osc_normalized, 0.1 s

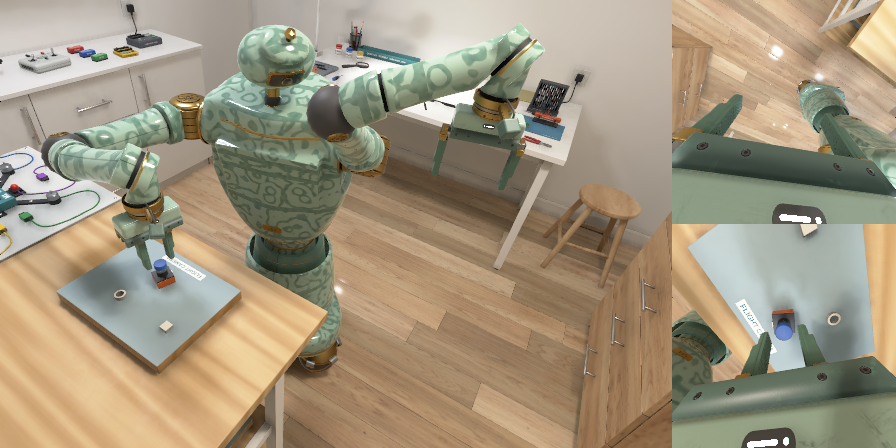R 523 -102 95, 1 1 -100, 88 -48 0, 38. L 338 459 328, 0 0 -100, 0 -100 0, 110. Base. Camera 1012 351 694, -76 -14 -63, -26 96 9

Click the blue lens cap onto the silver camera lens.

[0.000, -0.003, -0.014, 0.000, 0.000, 0.000, 0.31, 0.000, 0.000, 0.000, 0.000, 0.000, 0.000, -1.00, 0.000, 0.000, 0.000]
